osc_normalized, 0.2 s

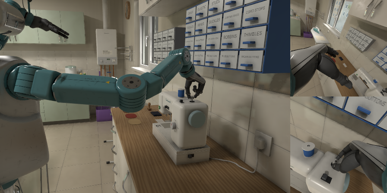R 577 -582 310, 26 23 -94, 70 -71 2, 7, tips 16 31 124, 16 62 125, 7 44 66. L 381 43 601, 40 -79 -47, -87 -49 8, 96, tips 15 12 123, 21 -106 124, 4 -106 125. Camera -305 -847 503, 84 50 -21, 51 -86 0

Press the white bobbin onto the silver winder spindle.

[0.000, 0.000, -0.016, 0.000, 0.000, 0.000, 1.00, 0.000, 0.000, 0.000, 0.000, 0.000, 0.000, 0.000, 0.000, 0.000, 0.000, 0.000, 0.000, 0.000, 0.000, 0.000, -1.00, 0.000, 0.000, 0.000, 0.000, 0.000, 0.000, 0.000, 0.000, 0.000]
